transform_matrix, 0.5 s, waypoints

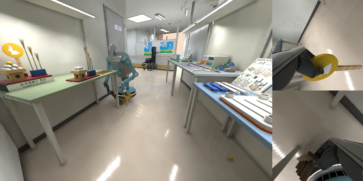R 353 -39 272, -27 84 -47, 11 -46 -88, 7, tips 14 32 124, 20 54 125, 5 55 125. L 323 383 339, -34 27 -90, -75 -65 9, 4, tips 15 -34 125, 21 -53 126, 4 -54 126. Base. Camera 1389 1542 1036, -70 -62 -37, -66 75 -1
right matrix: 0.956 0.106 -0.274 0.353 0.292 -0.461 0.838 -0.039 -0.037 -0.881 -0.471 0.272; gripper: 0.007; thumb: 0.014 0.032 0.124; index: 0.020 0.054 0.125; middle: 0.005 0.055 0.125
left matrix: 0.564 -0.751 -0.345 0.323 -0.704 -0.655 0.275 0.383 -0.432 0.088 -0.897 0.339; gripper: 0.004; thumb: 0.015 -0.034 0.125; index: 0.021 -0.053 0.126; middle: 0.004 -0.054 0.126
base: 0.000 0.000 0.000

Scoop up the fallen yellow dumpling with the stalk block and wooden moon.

right matrix: 0.956 0.103 -0.276 0.353 0.292 -0.452 0.843 -0.039 -0.038 -0.886 -0.462 0.273; gripper: 0.000; thumb: 0.019 0.065 0.109; index: 0.020 0.035 0.116; middle: 0.004 0.046 0.121
left matrix: 0.441 -0.869 -0.225 0.339 -0.759 -0.495 0.424 0.381 -0.479 -0.016 -0.877 0.337; gripper: 0.000; thumb: 0.016 -0.050 0.120; index: 0.020 -0.041 0.121; middle: 0.004 -0.050 0.124
